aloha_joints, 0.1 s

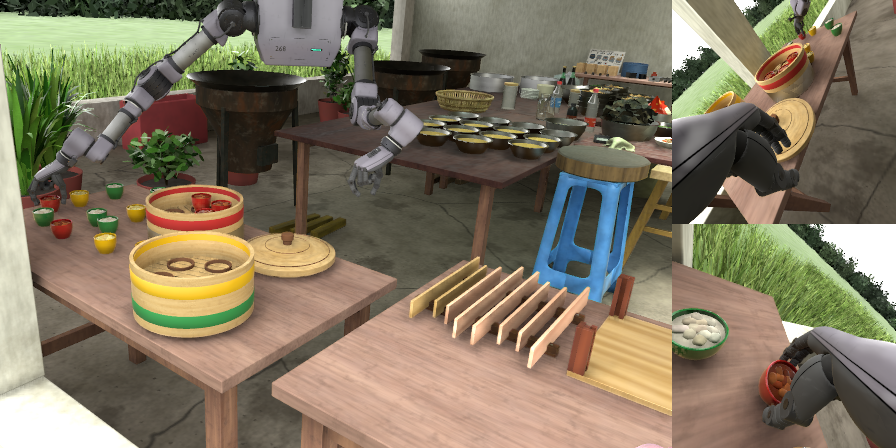R joints -17 49 43 20 -31 85, 145 -823 37, 0 0 -100, 0 -100 0, 65, tips 15 6 125, 24 86 125, 5 87 126, -11 40 66, -27 38 59. L joints 34 -5 72 34 -102 -78, 557 130 188, -2 0 -100, -1 100 0, 32, tips 15 -23 124, 23 -71 125, 5 -70 125, -11 -40 66, -27 -38 59. Torso joints 528. Base. Camera 2191 -338 711, -91 22 -35, 21 98 5
[0.596, -0.080, 1.254, 0.597, -1.787, -1.359, 0.34, 0.015, -0.023, 0.124, 0.023, -0.071, 0.125, 0.005, -0.070, 0.125, -0.011, -0.040, 0.066, -0.027, -0.038, 0.059, -0.295, 0.853, 0.747, 0.351, -0.538, 1.487, 0.68, 0.015, 0.006, 0.125, 0.024, 0.086, 0.125, 0.005, 0.087, 0.126, -0.011, 0.040, 0.066, -0.027, 0.038, 0.059, 0.528, 0.000, 0.000, 0.000]

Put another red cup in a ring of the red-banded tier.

[0.596, -0.080, 1.254, 0.598, -1.787, -1.359, 0.34, 0.015, -0.024, 0.124, 0.023, -0.071, 0.125, 0.005, -0.071, 0.125, -0.012, -0.040, 0.065, -0.027, -0.037, 0.059, -0.284, 0.846, 0.734, 0.337, -0.532, 1.488, 0.41, 0.015, 0.017, 0.125, 0.023, 0.076, 0.125, 0.005, 0.076, 0.126, -0.011, 0.040, 0.066, -0.028, 0.038, 0.058, 0.528, 0.000, 0.000, 0.000]
